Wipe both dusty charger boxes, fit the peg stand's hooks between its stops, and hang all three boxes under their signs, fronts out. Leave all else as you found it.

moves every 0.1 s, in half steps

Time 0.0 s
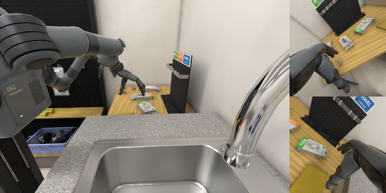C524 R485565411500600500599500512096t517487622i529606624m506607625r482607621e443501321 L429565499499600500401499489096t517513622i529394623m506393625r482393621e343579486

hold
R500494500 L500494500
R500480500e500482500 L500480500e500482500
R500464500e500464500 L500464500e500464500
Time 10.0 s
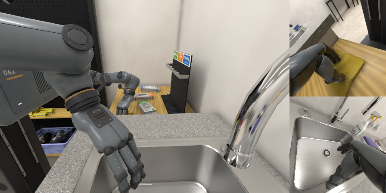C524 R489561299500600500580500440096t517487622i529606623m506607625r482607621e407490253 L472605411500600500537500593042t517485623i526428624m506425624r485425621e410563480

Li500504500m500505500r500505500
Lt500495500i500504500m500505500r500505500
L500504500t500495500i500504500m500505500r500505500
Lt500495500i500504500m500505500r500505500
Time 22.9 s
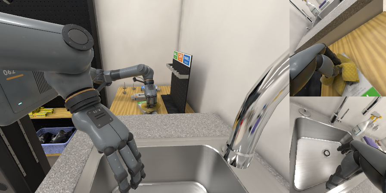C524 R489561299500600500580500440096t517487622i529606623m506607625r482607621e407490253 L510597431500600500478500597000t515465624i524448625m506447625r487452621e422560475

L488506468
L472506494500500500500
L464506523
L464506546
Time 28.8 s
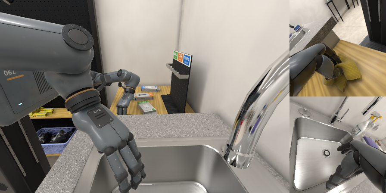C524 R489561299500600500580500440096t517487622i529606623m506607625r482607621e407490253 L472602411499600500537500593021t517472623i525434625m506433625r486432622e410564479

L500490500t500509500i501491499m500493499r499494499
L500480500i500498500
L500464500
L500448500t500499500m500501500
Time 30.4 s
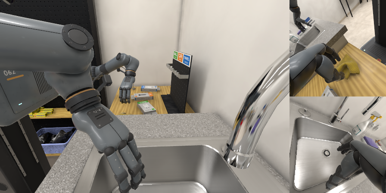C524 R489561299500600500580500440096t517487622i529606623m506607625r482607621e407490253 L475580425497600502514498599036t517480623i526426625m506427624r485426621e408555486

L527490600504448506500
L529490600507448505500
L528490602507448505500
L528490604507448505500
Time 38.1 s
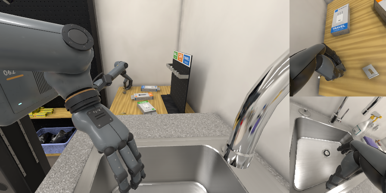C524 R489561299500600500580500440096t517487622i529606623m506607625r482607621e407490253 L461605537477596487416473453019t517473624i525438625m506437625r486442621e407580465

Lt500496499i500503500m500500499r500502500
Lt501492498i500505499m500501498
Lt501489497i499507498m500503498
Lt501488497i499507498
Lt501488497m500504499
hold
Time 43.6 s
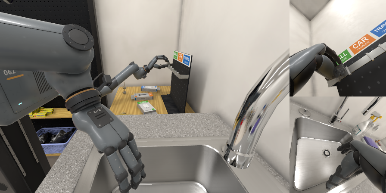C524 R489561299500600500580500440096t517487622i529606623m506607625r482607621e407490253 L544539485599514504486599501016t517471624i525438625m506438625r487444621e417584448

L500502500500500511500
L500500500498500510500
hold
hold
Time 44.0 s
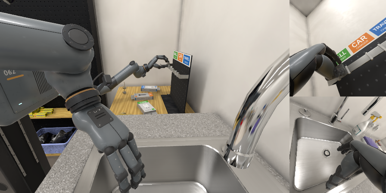C524 R489561299500600500580500440096t517487622i529606623m506607625r482607621e407490253 L544539485598519504481598500016t517471624i525439625m506438625r487444621e414583454

hold
L500506500501500503500
L500514500500500504500
L502518501
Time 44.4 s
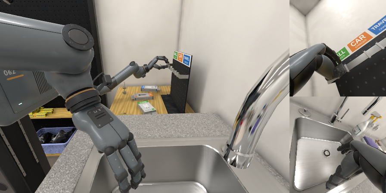C524 R489561299500600500580500440096t517487622i529606623m506607625r482607621e407490253 L544541485598521504479598501016t517471624i525438625m506438625r487444621e414583454

L502516501499500502500
L500510500499500502500
hold
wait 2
Lt500495499i500504499m500502499
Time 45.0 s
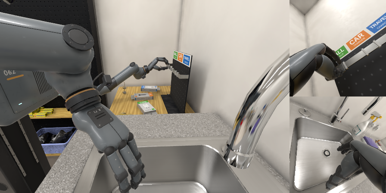C524 R489561299500600500580500440096t517487622i529606623m506607625r482607621e407490253 L544543485597522504478598500016t517471624i525439625m506438625r487444621e413584454

L498500499t500499500i500501500m500501500
Lt500501500i500499500m500499500r500499500
L496500500t500501500i500498500m500498500r500498500
L489500500t500502500i500497500m500497500r500497500
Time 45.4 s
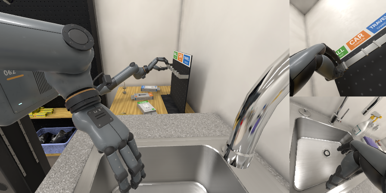C524 R489561299500600500580500440096t517487622i529606623m506607625r482607621e407490253 L543543485597522504478598500019t516473624i525437625m506437625r487443621e413584454

L479500499t500502500i500497500m500497500r500496500
L461498496t500507500i501491500m500492500r499488500
L444498496i501491500m500492500
L429498495r499490500
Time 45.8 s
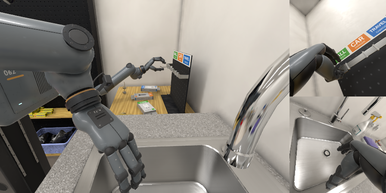C524 R489561299500600500580500440096t517487622i529606623m506607625r482607621e407490253 L535543485597522504478597500033t516478624i526429625m506429625r486433621e407587453

L426500494r499493500
L436500495
L455498496
L477498498
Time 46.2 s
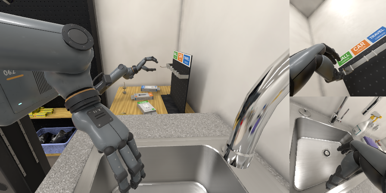C524 R489561299500600500580500440096t517487622i529606623m506607625r482607621e407490253 L522543484597522505478598500037t516480624i526426625m506427625r485426621e396591450

hold
L500500500
hold
hold
L499500504502500501500
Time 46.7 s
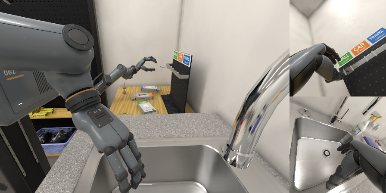C524 R489561299500600500580500440096t517487622i529606623m506607625r482607621e407490253 L521543484597522504478598500037t516480624i526426625m506427625r485426621e395591450

L499500515504494501500
L500500530510488502500e497494514
L499498542515484501500e491488531
L497492554521478501500e487484540
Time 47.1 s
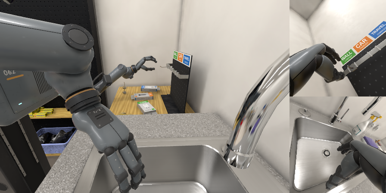C524 R489561299500600500580500440096t517487622i529606623m506607625r482607621e407490253 L521543490597522513477597505037t516480624i526426625m506427625r485426621e394590454

L492484563528474500500e488480545
L488472566536472496500e486474550
L485460563543470493500e484468556
L481444551551472489500e481462561
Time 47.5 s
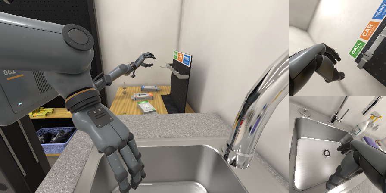C524 R489561299500600500580500440096t517487622i529606623m506607625r482607621e407490253 L519537505592513538476594525037t516480624i526426625m506427625r485426621e391584465

L480434531560480488500e481454563
L484428503571488488500e480444565
L489432472578498486500e480436565
L492448442584510491500e481430563
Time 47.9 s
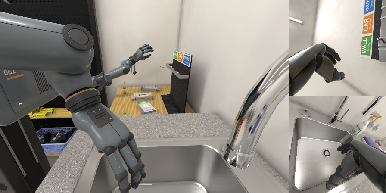C524 R489561299500600500580500440096t517487622i529606623m506607625r482607621e407490253 L515521508587483546480573566037t516480624i526426625m506427625r485426621e386573479

L495476415591522497500e483420562
L498512397593534507500e485412556
L495554394592542521500e490408550
L483598402592548534500e495404543
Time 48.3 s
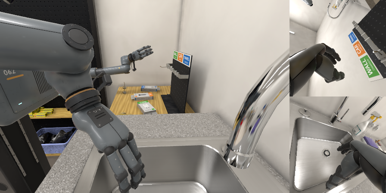C524 R489561299500600500580500440096t517487622i529606623m506607625r482607621e407490253 L514523486595468506498513599037t516480624i526426625m506427625r485426621e383555491

L467632428587550547500e496402535
L448656462585548559500e503404527
L428662499581542569500e506402519
L410654537577534575500e512404513
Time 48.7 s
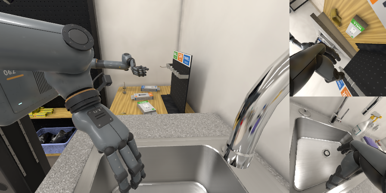C524 R489561299500600500580500440096t517487622i529606623m506607625r482607621e407490253 L503556475593517467537460584037t516480624i526426625m506427625r485426621e383535497

L396632568571526578500e516414508
L387604590567518578500e519424501
L387572603562510574500e518428496
L393542603555504565500e517436494
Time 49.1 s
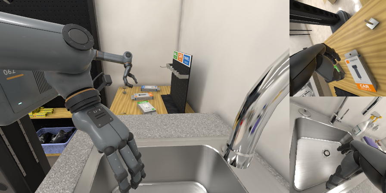C524 R489561299500600500580500440096t517487622i529606623m506607625r482607621e407490253 L478581494561576479572457554037t516480624i526426625m506427625r485426621e386519497

L406516593549500557500e518444492
L421500580540498547500e518456492
L438492562531496537500e514468492
L458488544523496525500e508480495
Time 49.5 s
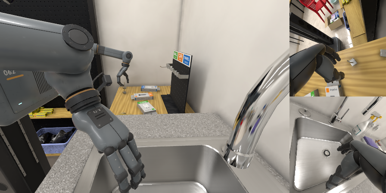C524 R489561299500600500580500440096t517487622i529606623m506607625r482607621e407490253 L460584512530595506585470543037t516480624i526426625m506427625r485426621e388509496

L476492523514498514500
L491496507
L498500499501500503500
hold
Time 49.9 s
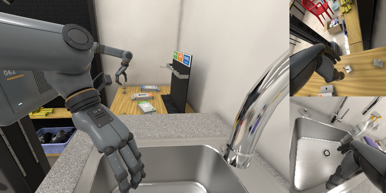C524 R489561299500600500580500440096t517487622i529606623m506607625r482607621e407490253 L456583516524596512587473542037t516480624i526426625m506427625r485426621e389508495

hold
L500514500
L500528500
L502544501
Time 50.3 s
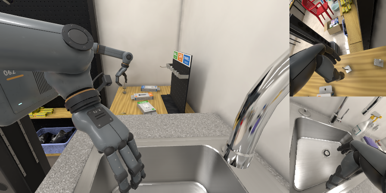C524 R489561299500600500580500440096t517487622i529606623m506607625r482607621e407490253 L456586516524596512587473542037t516480624i526426625m506427625r485426621e389510496

L502558501
L502564501
L500562500
L500552500501498498500
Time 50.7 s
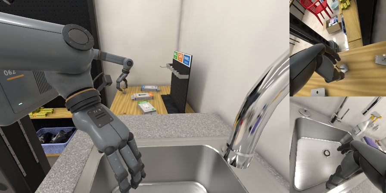C524 R489561299500600500580500440096t517487622i529606623m506607625r482607621e407490253 L457599516523597511587474542037t516480624i526426625m506427625r485426621e390520497

L500540500
L498526499
L500516500
hold
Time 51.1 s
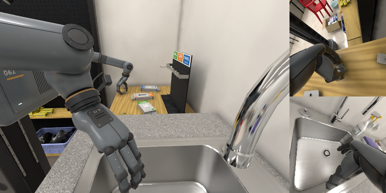C524 R489561299500600500580500440096t517487622i529606623m506607625r482607621e407490253 L457605515524596512586473543037t516480624i526426625m506427625r485426621e390524497

hold
L502506501
hold
Lt501495500i500503500m500503500r500503500
Lt501493500i500505500m500505500r500505500
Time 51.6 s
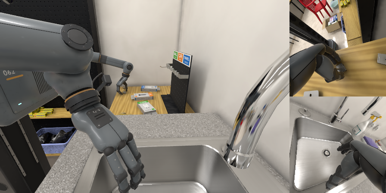C524 R489561299500600500580500440096t517487622i529606623m506607625r482607621e407490253 L456605515524596512587473542033t517478624i526428625m506428625r485427621e391524497

Lm500505500r500505500
Lt500495500i500505500m500505500r500506500
Lt500496500i500505500m500505500r500506500
Lt500496500i500505500m500505500r500506500
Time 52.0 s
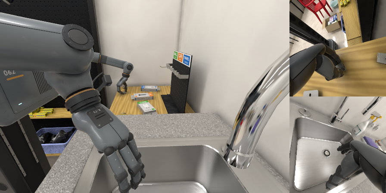C524 R489561299500600500580500440096t517487622i529606623m506607625r482607621e407490253 L457605515524596512586473542021t517473624i525435625m506435625r486435621e391525497

Lt500495500i500505500m500505500r501506500
Lt500494500i500501500m500501500r501506500
Lt500493499r501506500
Lt500495499i500502500m500503499
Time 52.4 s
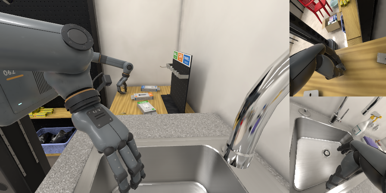C524 R489561299500600500580500440096t517487622i529606623m506607625r482607621e407490253 L457605515524596512586473542019t517471625i525435625m506435625r486442621e391524497

Lt500492498i500505499m500505499
Lt501489497i499508498m500506498
Lt501487497
hold
Lt501488497
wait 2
L500502500
L500496500
L500478500
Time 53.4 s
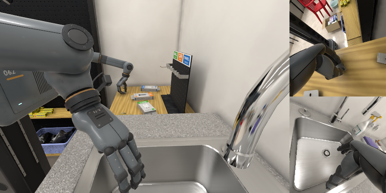C524 R489561299500600500580500440096t517487622i529606623m506607625r482607621e407490253 L457605515524596512586473542016t516469624i525437625m506436625r487444621e391524497

L500458500
L499444497
L499444497
L501464498
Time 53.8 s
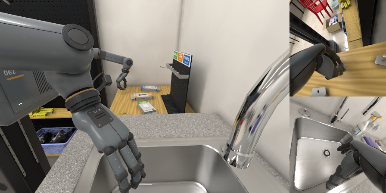C524 R489561299500600500580500440096t517487622i529606623m506607625r482607621e407490253 L457594515524596512586473543016t516469624i525437625m506437625r487444621e390516497

L500488500
hold
L500502500498502499500
L500500500
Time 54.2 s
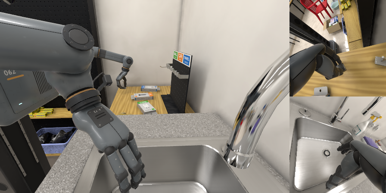C524 R489561299500600500580500440096t517487622i529606623m506607625r482607621e407490253 L457593515524596511587473542016t516469624i525437625m506437625r487444621e390515497

L500498500500500500500
hold
L501500498t503489497i499507498
L511492487500494496500
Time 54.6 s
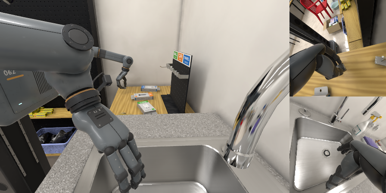C524 R489561299500600500580500440096t517487622i529606623m506607625r482607621e407490253 L457593515524596511587473542016t517469624i525437625m506437625r487444621e390515497

L527480474498486489500e494496500
L543464458497478480500
L554456446496474475500
L563452440495470473500
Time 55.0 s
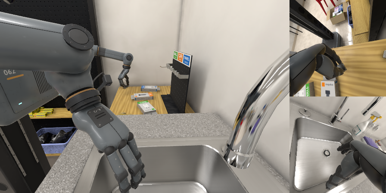C524 R489561299500600500580500440096t517487622i529606623m506607625r482607621e407490253 L466586507535593514575463555016t518469624i525437625m506437625r487444621e389512496

L568450438494468470500
L568450438494468470500
L567448435494466470500
L567448435491466471500
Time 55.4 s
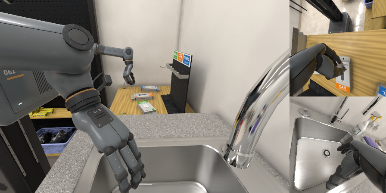C524 R489561299500600500580500440096t517487622i529606623m506607625r482607621e407490253 L481575494550584521550452572016t518469624i525437625m506437625r487444621e388512496

L564448436487466472500t500489497
L562448436481464472500
L558448436473464471500
L553448437468464471500
